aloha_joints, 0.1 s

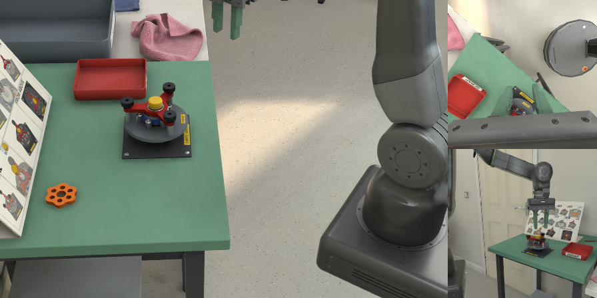R joints 5 25 84 0 71 93, 513 -105 1037, 0 -1 -100, -99 13 0, 34. Torso joints 432. Base. Camera -81 912 1705, 38 -66 -64, -85 -52 3
[0.083, 0.432, 1.468, -0.007, 1.243, 1.625, 0.31, 0.432, 0.000, 0.000, 0.000]

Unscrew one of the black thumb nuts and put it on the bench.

[-0.022, 0.495, 1.425, 0.006, 1.219, 2.188, 0.31, 0.432, 0.000, 0.000, 0.000]
